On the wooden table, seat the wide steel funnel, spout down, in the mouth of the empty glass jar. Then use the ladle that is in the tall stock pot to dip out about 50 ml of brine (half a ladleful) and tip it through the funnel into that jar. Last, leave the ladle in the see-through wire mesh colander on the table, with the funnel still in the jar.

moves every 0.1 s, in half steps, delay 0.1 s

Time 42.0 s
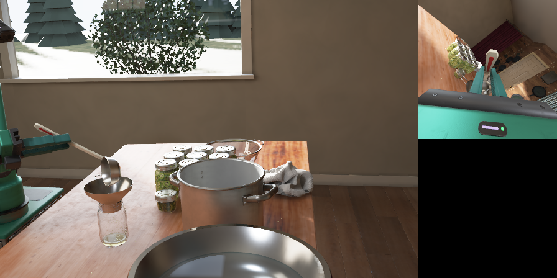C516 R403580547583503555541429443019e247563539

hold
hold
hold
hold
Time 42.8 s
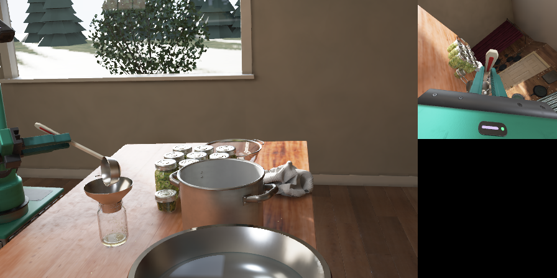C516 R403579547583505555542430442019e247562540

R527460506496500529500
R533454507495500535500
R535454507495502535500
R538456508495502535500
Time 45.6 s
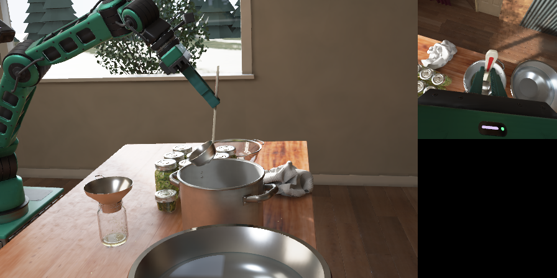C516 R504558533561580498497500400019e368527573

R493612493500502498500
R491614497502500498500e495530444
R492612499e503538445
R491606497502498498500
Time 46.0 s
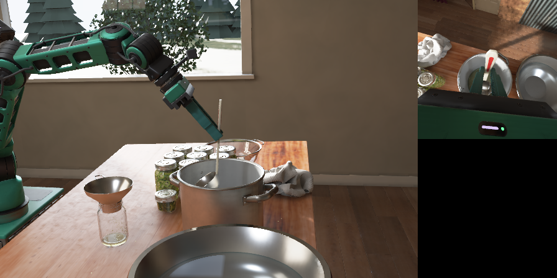C516 R504581533562579497496500400019e361528565

R492590501499500496500
R492574499499500496500
R492556501501500496500
R492546499501500496500
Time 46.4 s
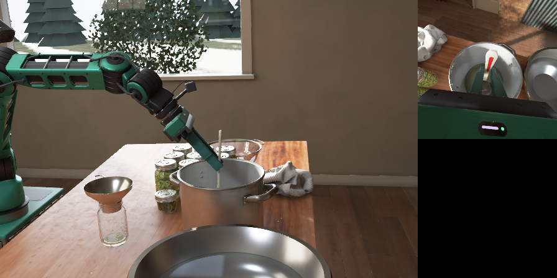C516 R503600533564577497496500400019e357531557

R492540501499500496500
R494536501499498496500
R494532501501500496500
R494518501501500496500
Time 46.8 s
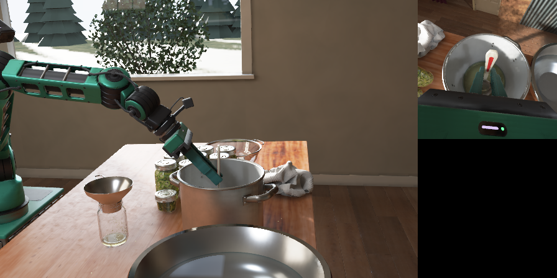C516 R503609533566575497496500400019e355533553

R496504503500500498500
hold
hold
R496496499
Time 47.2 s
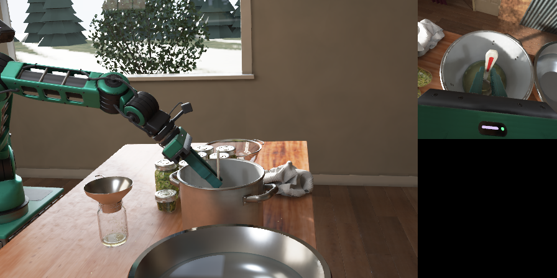C516 R503611533567575497496500400019e354533552

Re531526489
hold
R496490501500500500500
R496480501
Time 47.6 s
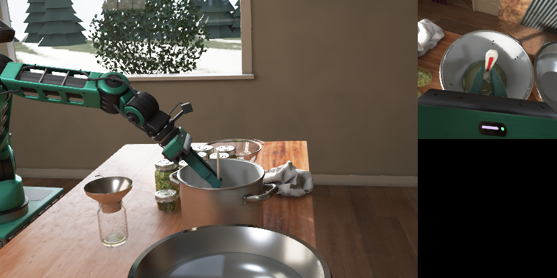C516 R503611533566575497496500400019e354534551

R498466500500500502500
R498452500
R498434500501500504500
R498422500
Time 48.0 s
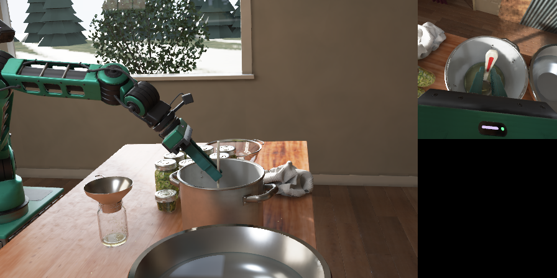C516 R503603533565576498496501400019e354532553

R498414500498500502500
R498408500498500500500
R498406500500500500500
R496408501
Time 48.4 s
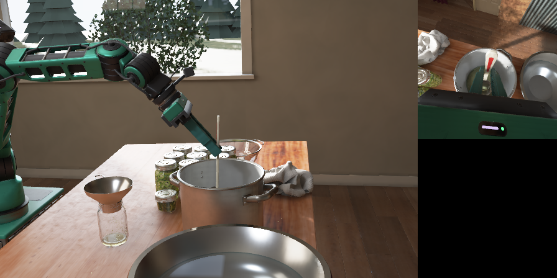C516 R503586533563577498496500400019e356528560

R496410501
R494408501
R494412501
R494416501500500500500
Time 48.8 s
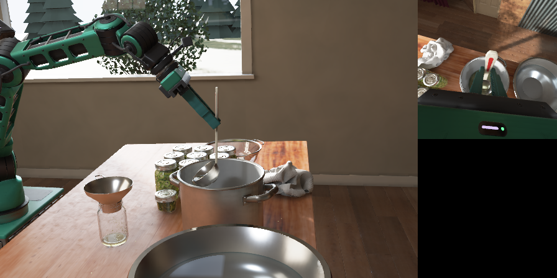C516 R503567533563577498496501400019e359526566

R496432501
R496444501
R494462501
R494476501
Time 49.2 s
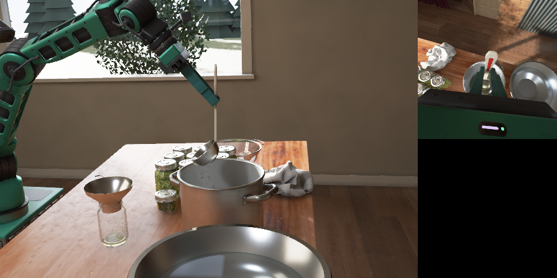C516 R503554533563578498496501400019e366526572

hold
R494496499
R494498499
hold
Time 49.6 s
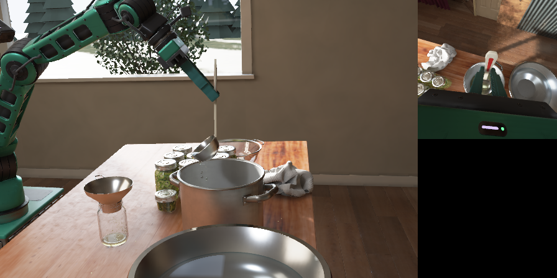C516 R503552533563578498496500400019e367526573

hold
hold
hold
hold
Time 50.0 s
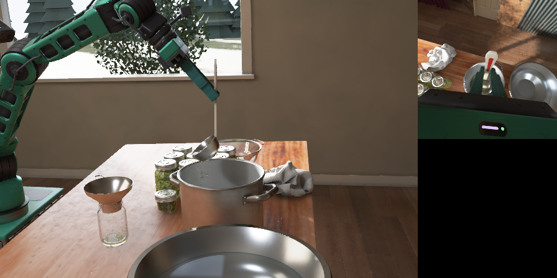C516 R503552533563578498496500400019e367526573

hold
hold
hold
hold
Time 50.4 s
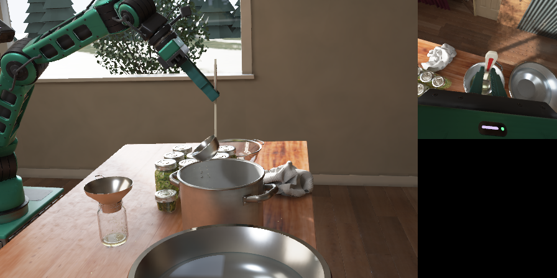C516 R503552533563578498496500400019e367526573

hold
hold
hold
hold
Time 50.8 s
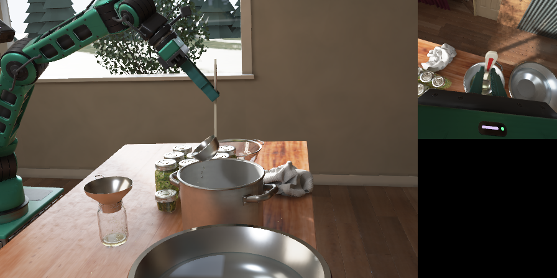C516 R503552533563578498496500400019e367526573

hold
hold
hold
hold
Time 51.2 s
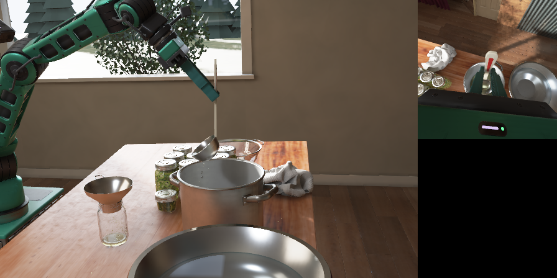C516 R503552533563578498496500400019e367526573

hold
hold
hold
hold
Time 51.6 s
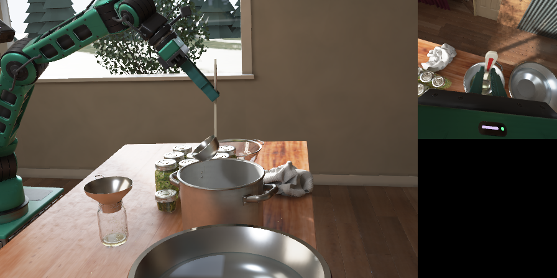C516 R503552533563578498496500400019e367526573

hold
hold
hold
hold
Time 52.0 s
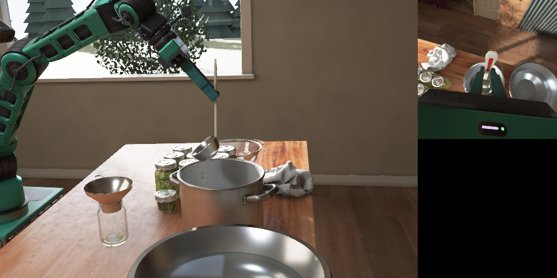C516 R503552533563578498496500400019e367526573

hold
hold
hold
hold
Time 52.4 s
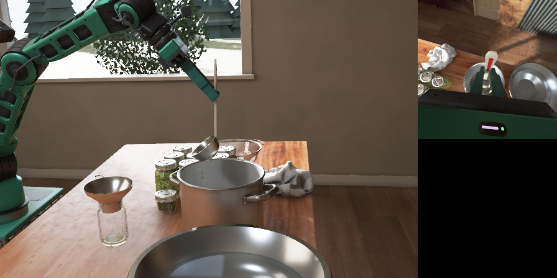C516 R503552533563578498496500400019e367526573

hold
hold
hold
hold
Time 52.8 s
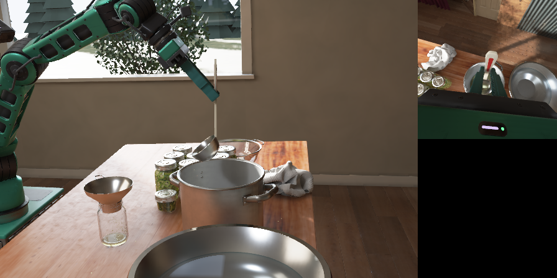C516 R503552533563578498496500400019e367526573

hold
hold
hold
hold
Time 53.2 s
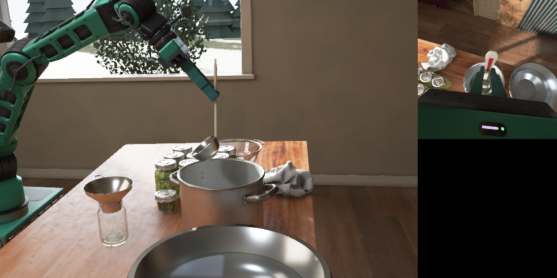C516 R503552533563578498496500400019e367526573

hold
hold
hold
hold
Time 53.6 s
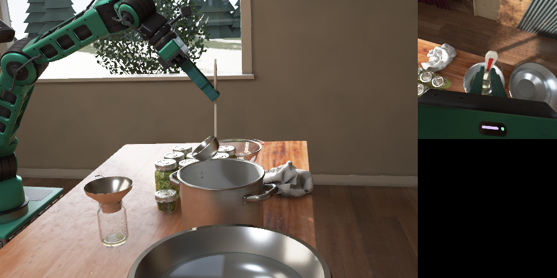C516 R503552533563578498496500400019e367526573

hold
hold
hold
hold
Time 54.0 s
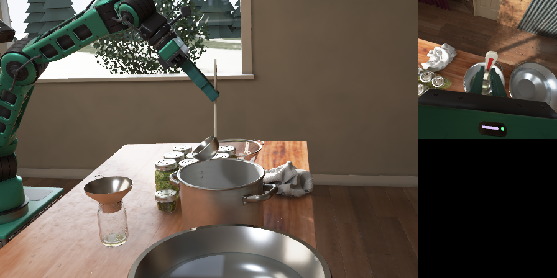C516 R503552533563578498496500400019e367526573

hold
hold
R492500499500500502500e549532504
R492502499501500504500
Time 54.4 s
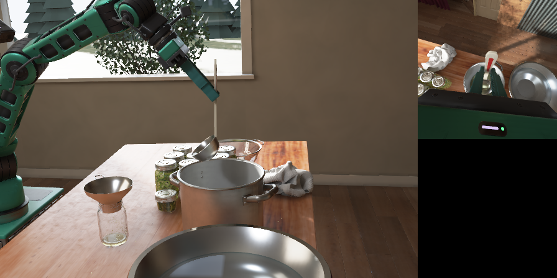C516 R503552533563578498496500400019e367526573

R492506503501500508500
R487504506502498510500
R480502511499492508500
R467498511499488504500
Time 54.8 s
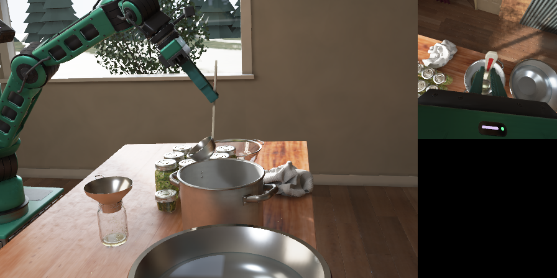C516 R502553534558581499498501400019e373529576

R456498513500482500500
R448498514502478500500
R438500518502472500500
R435500523502470500500
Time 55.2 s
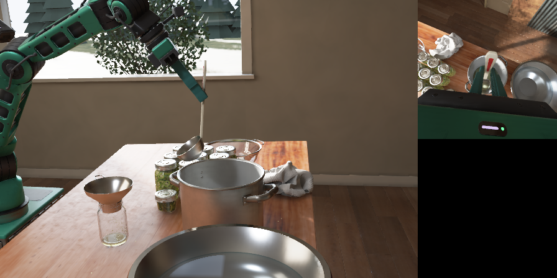C516 R494553537557582506511500401019e365525573

R430498521500468500500
R430500521500468500500
R428504521502468500500
R427506522502468500500
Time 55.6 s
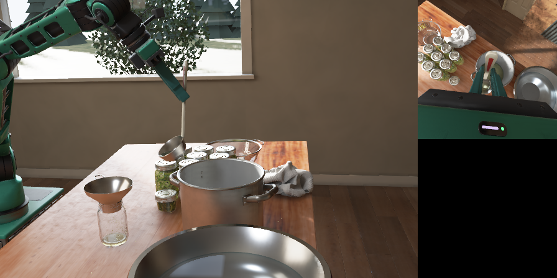C516 R479554542554582520536500407019e347521565

R427510522500468500500
R423510522500466500500
R421514523502466502500
R416520521502466502500
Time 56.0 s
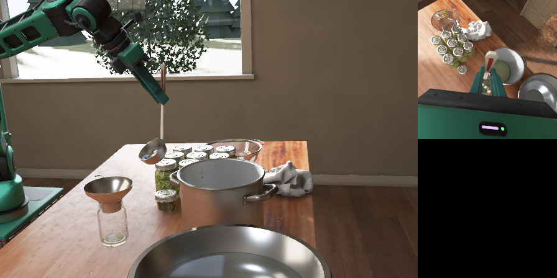C516 R466556546549582530554499416019e337520561

R418522521502466500500
R420522519502468500500
R426520518500470500500
R436518516500474502500
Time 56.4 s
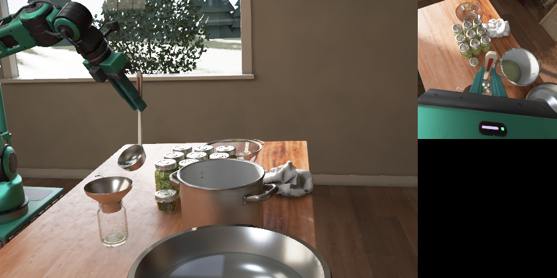C516 R450561550541582541572499430019e325520556

R443516513500478502500
R451512512502482502500
R461508508500486500500
R469508507500488500500
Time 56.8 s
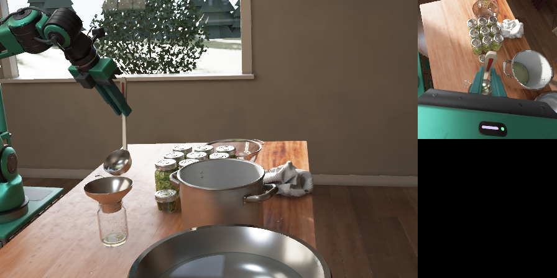C516 R439564553533582547582500443019e317521554

R477504506500492500500
R484502503502494500500
R490498502
hold
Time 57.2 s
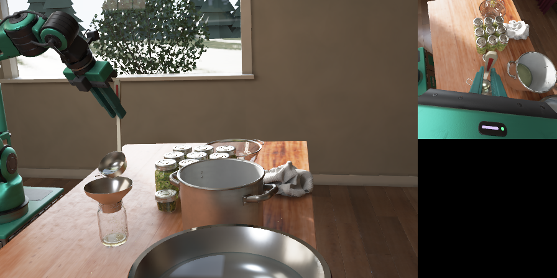C516 R436565553531582549585500447019e315522553

hold
hold
hold
hold
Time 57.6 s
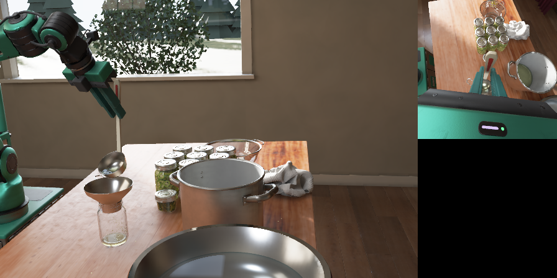C516 R436565554531582549585500447019e315522553

R494498503
hold
hold
hold
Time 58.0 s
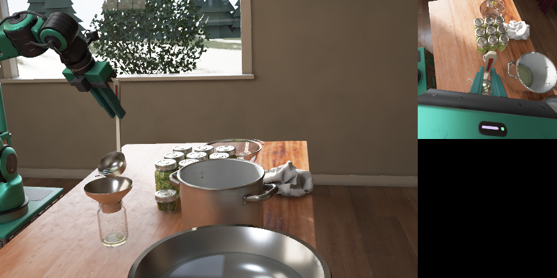C516 R436565554531582549585500447019e315522553

hold
hold
hold
hold
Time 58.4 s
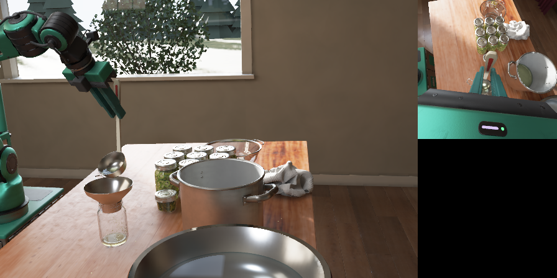C516 R436565554531582549585500447019e315522553

hold
hold
hold
hold
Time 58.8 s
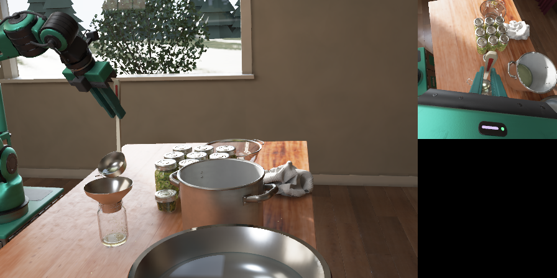C516 R436565554531582549585500447019e315522553

hold
hold
R489496498499500494500
R483496497500500488500e495506493
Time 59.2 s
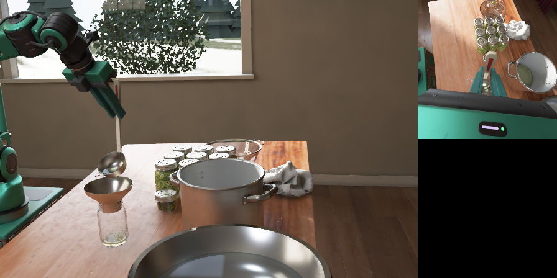C516 R436565554531582549585500447019e315522553

R470496493503500479500e468508487
R462498492505500471500
R456496491507500465500
R456500493505500465500
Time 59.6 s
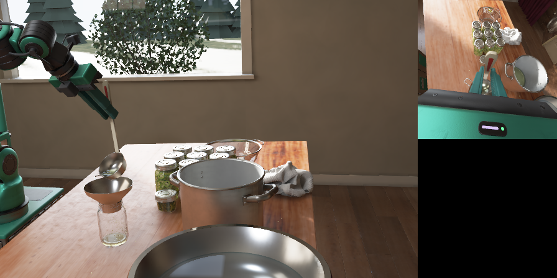C516 R431565552545575549583486446019e303522553

R456502491505500465500
R454506491505498465500
R454508491505498465500
R456510493505498465500
